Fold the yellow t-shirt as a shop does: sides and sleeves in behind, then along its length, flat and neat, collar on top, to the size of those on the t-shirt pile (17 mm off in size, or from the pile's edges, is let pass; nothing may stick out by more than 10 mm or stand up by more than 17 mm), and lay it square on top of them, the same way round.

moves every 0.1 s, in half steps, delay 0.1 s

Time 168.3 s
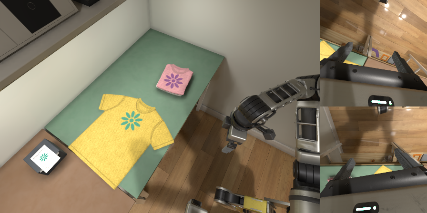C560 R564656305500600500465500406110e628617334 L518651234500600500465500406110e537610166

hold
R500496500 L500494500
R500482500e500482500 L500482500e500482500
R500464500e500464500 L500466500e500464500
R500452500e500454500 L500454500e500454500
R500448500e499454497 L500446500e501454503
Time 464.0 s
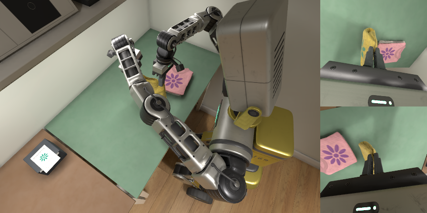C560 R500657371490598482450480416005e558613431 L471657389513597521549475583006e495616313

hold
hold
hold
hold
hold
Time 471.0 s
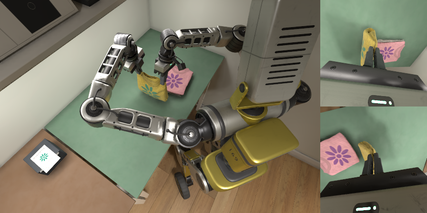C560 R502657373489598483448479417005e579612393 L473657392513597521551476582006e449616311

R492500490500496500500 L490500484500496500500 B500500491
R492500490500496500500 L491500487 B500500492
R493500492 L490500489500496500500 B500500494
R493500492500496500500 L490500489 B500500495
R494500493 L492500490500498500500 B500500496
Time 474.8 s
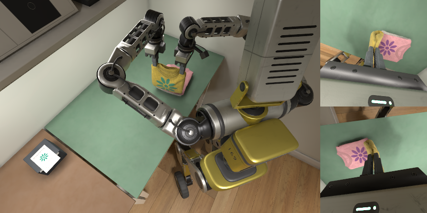C560 R526649383497600494457493410005e597606400 L494648396498600494537507593005e461604336

hold
hold
hold
hold
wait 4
R504510500 L503510497499500502500
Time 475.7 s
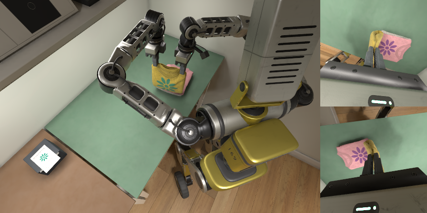C560 R526649383498600494457493410005e597606400 L494649396498600494537506593005e461604336

R507520499499500502500 L508520497497500501500
R508524502497500501500 L508524502497500501500e504500506
R508520506497500501500 L508522506497500501500
R508518512497500501500 L508518510497500503500
R510516518495500502500 L510514518495500502500
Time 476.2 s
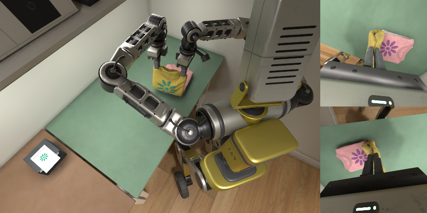C560 R527654383497600492457492410005e599609402 L496653396497600492537508593005e461604338

R512514527495500502500 L512512527495498502500
R514512533495502502500 L514512533495498502500
R514512533e522506510 L514514533
R512514532496502500500 L512514532497500503500
R510514531495502502500 L510516531497500503500
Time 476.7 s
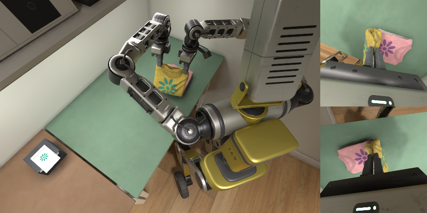C560 R531658392495599488456487411005e605612406 L499657405495599487536514592005e468605348

R513518530495504502500 L511518529497498503500
R513518530497504501500 L511518529497498501500
R511520529497504501500 L511520529497500501500
R509520528 L512522527497500501500
R510520527500502500500 L512522527
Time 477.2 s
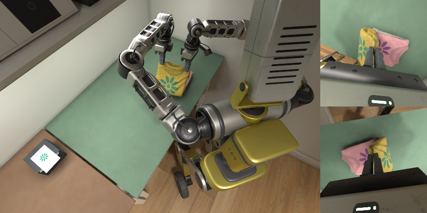C560 R534663400493599485453483413005e609617408 L502663413494599484535517592005e475608356

R511520525500502500500 L508520526
R509522524500504500500 L509520524
R509522524 L510522522
R510520522500502500500 L508520521500498500500
R508520521498502499500 L506520520
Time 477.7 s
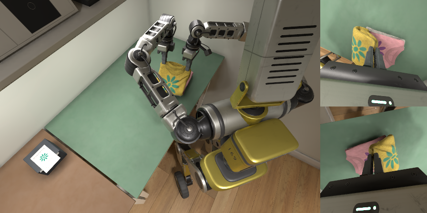C560 R537669406493599485451483414005e612620409 L505668419494598484534517592005e480611362

R507518519 L507518519
R506518516500502500500 L508518517
R505516513 L507516514
R503510508 L503510508
hold
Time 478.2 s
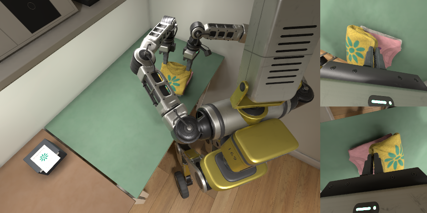C560 R538673410493599484450483415005e614623410 L506673423494599484534517592005e483614365

L500500500
hold
hold
hold
R500498500
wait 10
R503508508 L503508508
R506516516500502500500 L506516516500498500500
R509522524 L508522521
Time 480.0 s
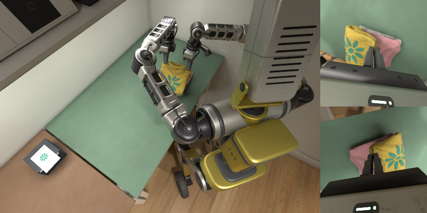C560 R539675412493599485450483415005e614624410 L507674425494599484534517593005e485615366

R509524524501502498500 L509524524502500501500
R509526524 L509528524502500501500
R509528524503502499500 L509528524503498499500
R509530524503502499500 L509528524503498499500
R508530521503502499500 L509530524503500499500
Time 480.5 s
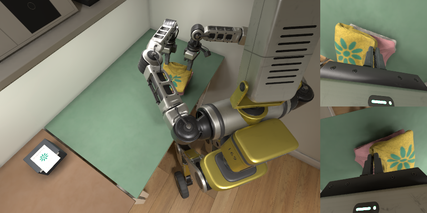C560 R541682418494599486448485416005e615627411 L510681431495599485533516593005e491621370

R508528521503502499500 L508530521504500500500
R508528521503502499500 L506528520504500500500
R507526519503502497500 L505526518503500499500
R506522516503502497500 L507522514503500499500
R503512508 L503512508503500499500
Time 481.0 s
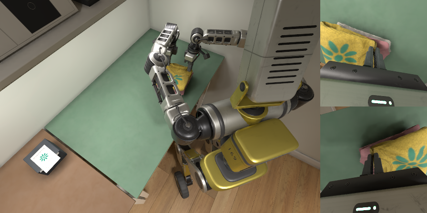C560 R543689423496599489446488416005e615630411 L511689436495599488533513594005e496626373

R501504503502500501500 L501504503
hold
R500500500
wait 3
R501502503 L501502503
R504506506 L504506506
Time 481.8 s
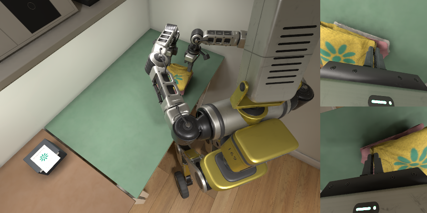C560 R543689423495599489447489416005e616631411 L512689436496599489533512594006e496626373

R505508509501500498500 L505510509503500499500
R504508511503500499500 L504508511
R505510509503500499500 L505508509
R507510510503500499500 L507510510503500499500
R506510511 L506510511
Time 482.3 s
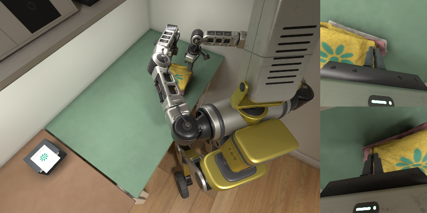C560 R544692426496599491446490416006e616631411 L513691439496599490533510594006e498628374

R504508511503500499500 L504508511503500499500
R505508509 L505508509
R505508509503502499500 L505508509503500499500
hold
R502504505
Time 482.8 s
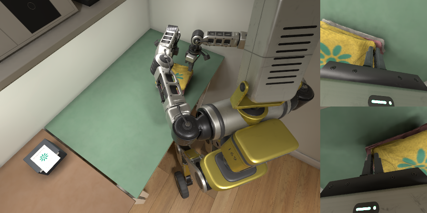C560 R545693428496600492446491416006e616632411 L514693441497600492533508594006e501630375

R503504503501500498500
R501504503
R501504503
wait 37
R502502505503500499510 L500502504503500499510
R502502505503500497506 L501502507503500499506
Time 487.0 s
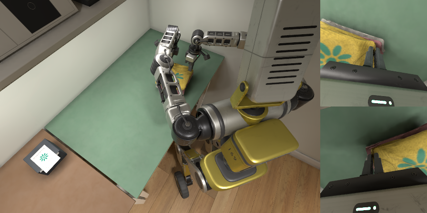C560 R546693428496600492446492416011e616632411 L514693441497600492534508594006e501630375

R500498504503500497500 L502500505503500499500
R501496503503500499503 L501498503503500499506
R503496503504500500500 L500496504503500497500
R502498505504500500507 L502498505503500497511
R500498504503500497500 L502496505504500500500
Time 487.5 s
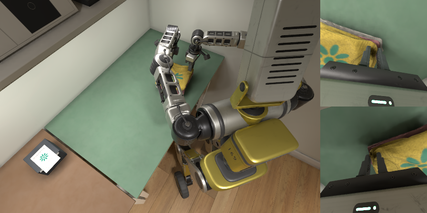C560 R546693429498600495446495416018e616631411 L514693442498600495534506594018e501630375

R500498504503500497500 L502496505504500500500
R503496508505500498500 L503498508505500498500
R507496514505500498500 L505498513505500498500
R506498516505500498500 L506498516505500498500
R507496514505500498500 L507496514506500496500
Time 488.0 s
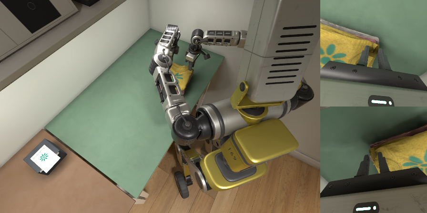C560 R547692432500600500446500416024e616630411 L515692445500600500534501594025e501629375

R504484506505500498500 L502484505
R500470500503500497503 L498470499503500499500
R497464497503500499500e499476497 L499464497503500499500
R496464494e499474497 L498464495503500499503
R495466487 L495464487
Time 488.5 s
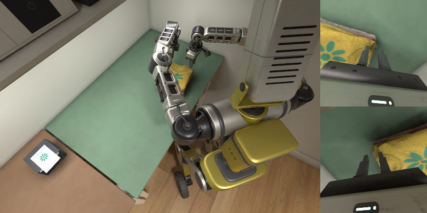C560 R547686433501600503446504416027e616626411 L516686446501600503534497594025e499626374

R492466479 L491466481
R491466476497500501500 L490466478497500501500
R489466475497500501503 L491466476
R489466475497500501500 L492466474497500501500
R489466475 L489466475497500501503
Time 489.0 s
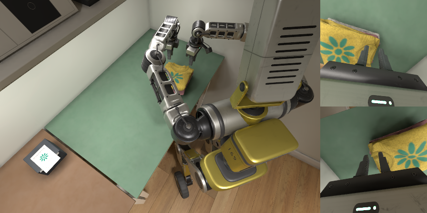C560 R545676427501600502446502416030e615620410 L514676440501600502534497594028e490618370

R491466476497500501500 L489466475497500501500
R490468478 L490468478497500501500
R493480486 L493480486
R498494495
hold
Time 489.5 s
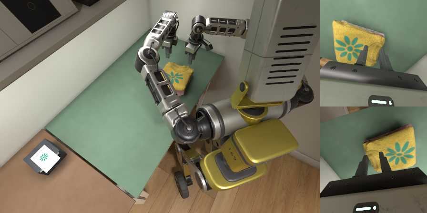C560 R543669422500600501446501416030e614617409 L511669435500600501534499594031e487614367

hold
R495506491500498500500 L496506489
R489512480499496502500 L493512477
R483514470499494502500 L488514468500502500500
R480516467502494501500 L488516464500502500497
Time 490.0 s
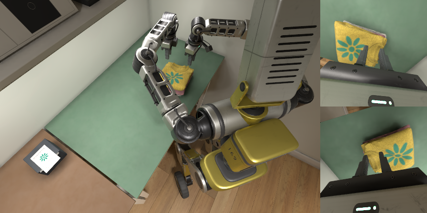C560 R542671419499600501448500415030e613618409 L510670432500600501534499594031e482614364

R478518461502492501500 L486518458498502499500e464492473
R477520459501492503497 L485520456498502499500
R477520459501492503500 L485520456500502500500
R476522456501492503500 L484522453500502500500
R476522456501492503500 L484522453500504500500
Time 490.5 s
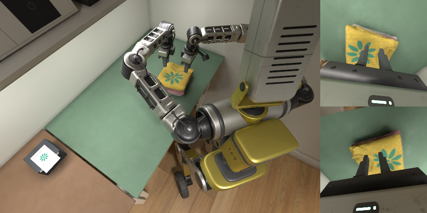C560 R535676409498600502454501411027e608620409 L506676421500600501536499593028e472613356

R477520459501492503500 L485520456
R478518461499492502500 L486518458
R481518465499494502500 L487518461498502499500
R484516468502494501500 L489516466
R487512474502496501500 L490514473500502500500
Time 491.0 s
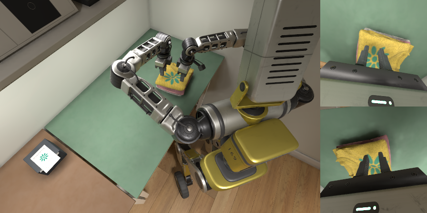C560 R530681398496600502460500408027e603622407 L502681409501600500538500592028e464615348

R491512485 L494512484
R497516497 L498514495
R499520502 L500520500
R500522500 L500524500
R500524500500498500500 L500524500
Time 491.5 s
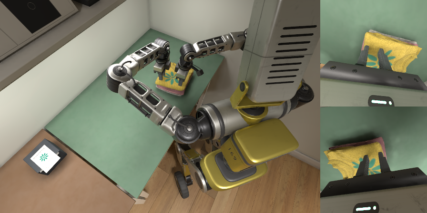C560 R528685396495600503461501408027e601624407 L501685406500600500538499592028e463617347

R500524500 L500524500
R500524500 L500524500
R500524500 L500524500500500500497
R500520500 L502520501
R500516500 L499516502
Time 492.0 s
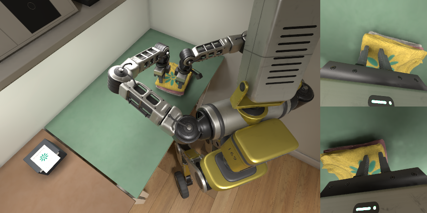C560 R528692395495600503462501408027e601628407 L501692406500600500538500592025e463619348

R500510500 L500510500
hold
L500502500
L499502502500500500503
hold
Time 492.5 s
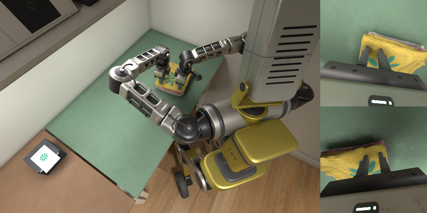C560 R528693395495600503462501408027e601628407 L502693406500600500538500592025e463620348

hold
L500500500500500500497
hold
R500504500 L500504500
R500506500 L498506499
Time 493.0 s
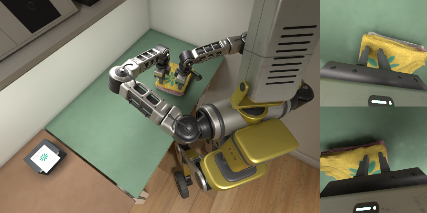C560 R528693395495600503462501408027e601628407 L502693406500600500538500592025e463620348

R500508500 L498508499
R500508500 L500508500
L500506500500500500503
hold
L498506499500500500497
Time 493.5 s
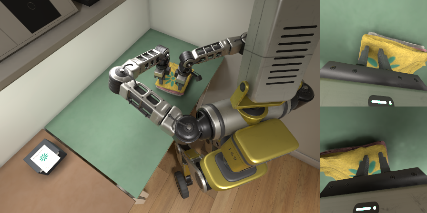C560 R528694395495600503462501408027e601629407 L502694406501600501538499592027e463620348

hold
hold
hold
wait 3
R500496500 L498498499498500499503
R502488501 L498488499
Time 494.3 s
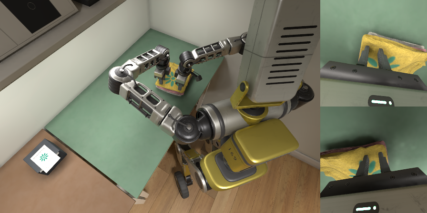C560 R528694395495600503462501408027e601629407 L502694406501600501539499592026e463620348

R502480501 L497480501500500500497
R500474500 L499474502
R501472498 L500472500
R503474499e501480498 L499472502
R502476501e501482498 L499476502
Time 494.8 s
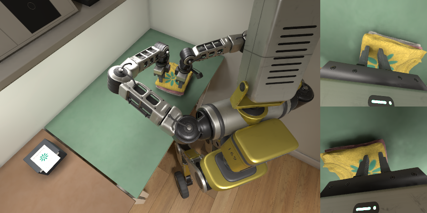C560 R529688395495600503462501408027e602625407 L501688406501600500539499592024e462618347

R502478501e503486499 L497480501
R504478500 L496478505500500500503
R510474502 L496474509
R515470505 L494468513
R517466506 L493466516
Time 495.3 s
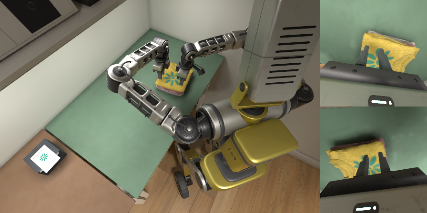C560 R530681396495600503462501408027e604621407 L500681408501600500539499592027e463615347

R514466504 L492468514
R512472503 L492472512e509482504
R508484502 L497484507
L499496502
hold
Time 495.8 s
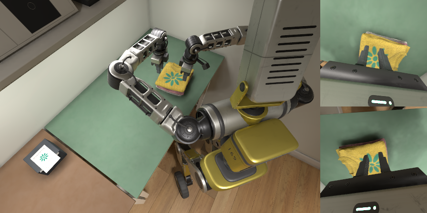C560 R533674397495600503462501408027e607618408 L499674411501600500539499592027e464612347

hold
hold
L500500500
R500502500
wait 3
R488508503 L500496513
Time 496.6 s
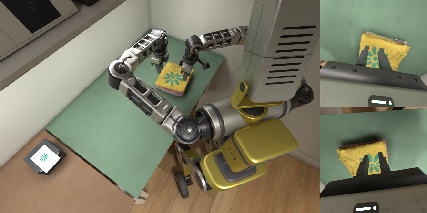C560 R533675397495600503462501408027e607618408 L499674411501600500539499592027e464612347

R475518506 L501492527
R465526508498500499500 L501490536
R460528510 L501490540
R456528509 L501488547
R458528510501500498500 L500486548
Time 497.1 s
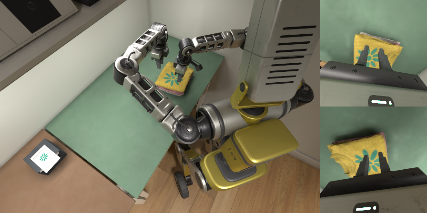C560 R524681399496600502462500408027e598622405 L499672420501600500539500592027e470613354

R463526509 L499486550
R470520508 L501486551
R483518503 L500488548
R496518500 L502488545
R500520500 L500488538
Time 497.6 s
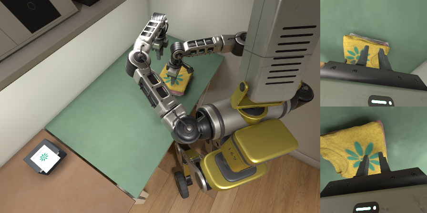C560 R518686400497600502462501408027e591626403 L499669432501600500539500592027e479614362

R500522500 L501492531
R500524500 L499496517
R500524500
R500520500
R500514500
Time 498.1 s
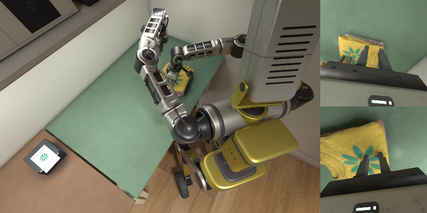C560 R518693400497600502462501408027e591629403 L499667438501600500539499592027e486615366

R500502500
R500488500
R500476500
R500472500
R500474500
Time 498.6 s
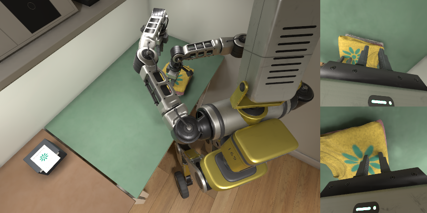C560 R518689400497600502462501408027e591627403 L499667438501600500539499592027e486615366

R503478503
R512488512
R523496522
R532500530
R537500535
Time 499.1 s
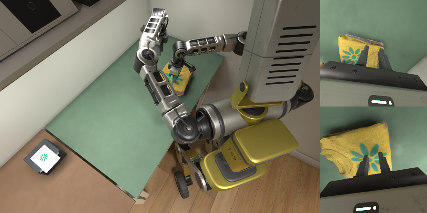C560 R522686405497600502462501408027e596626405 L499667438501600500539499592027e486615366

R535500534
R530500527
R518506515
R505512504
R499516502
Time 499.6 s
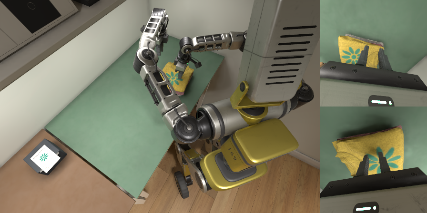C560 R529687410497600502462501408027e602626408 L499667438501600500539499592027e486615366

R500520500
R500522500
R500520500
R500518500
R500514500
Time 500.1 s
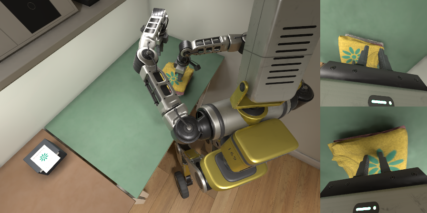C560 R528692410497600502462501408027e602629408 L499667438501600500539499592027e486615366

R500508500
R500504500
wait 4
R500492500
R500482500
R503472499
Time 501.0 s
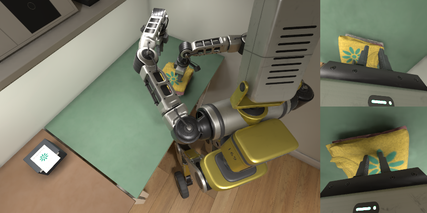C560 R528692410497600502462501408027e602629408 L499667438501600500539499592027e486615366

R503468499
R502468501
R502472501 L502500501
R511472509 L509500500
R525468518 L516500499
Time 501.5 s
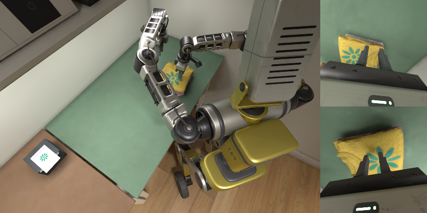C560 R529684410497600502462501408027e604625408 L499667438501600500538499592027e486615366

R534460527 L523500497
R539454531 L527500495
R540452534e538472504 L528500495
R540454532e534472502 L528500497
R538460528 L524500496
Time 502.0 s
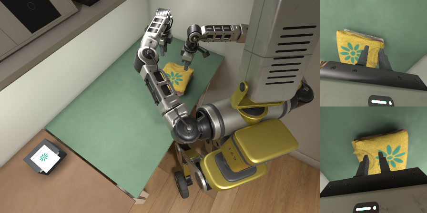C560 R539673418496600502462501408027e613618409 L506667437501600501539499592027e487614367

R529468524 L520500496
R516480514
hold
L500500500
hold
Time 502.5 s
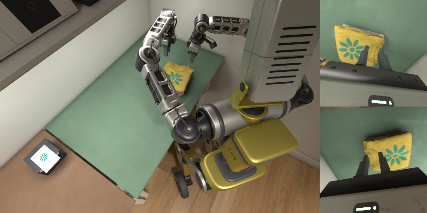C560 R544667422497600502462501408027e617616409 L509667436501600501539499592027e487614367

R500502500500500500495 L502502501500500500495
R500512504498502499500 L503512503
R500524509498504499494 L506524507499500502492
R500534513499506497500 L507534510
R504540515501506498494 L508540510500500500494
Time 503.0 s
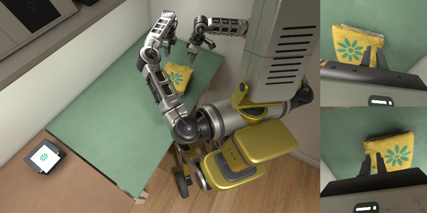C560 R544671424498600501459500409016e616619410 L510671437500600500539500592016e489616368

R504544515501506498500 L510544511
R503546517499506497497 L512544512500500500497
R501544516499508497500 L511542514
R501542516498506499495 L508542512500500500495
R502536514500506500500 L508536510
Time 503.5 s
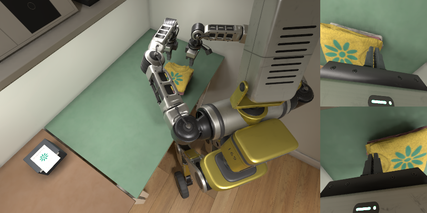C560 R545683428500600501454500411000e615625411 L513683441500600500539500592000e493623372

R501530512 L506530507
R500520504500502500500 L505522504
R499516502 L502516501
R500516500 L500516500
R500520500 L498520499
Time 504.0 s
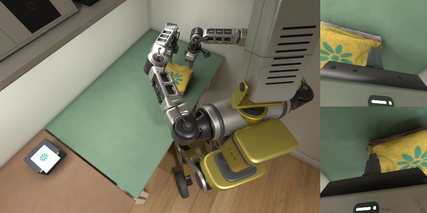C560 R545689430500600501452500412000e615628411 L514689442500600500539500592000e494626373

R500520500 L500520500
R500518500 L500518500
R500516500 L500516500
R500514500 L500514500
R500508500 L500510500
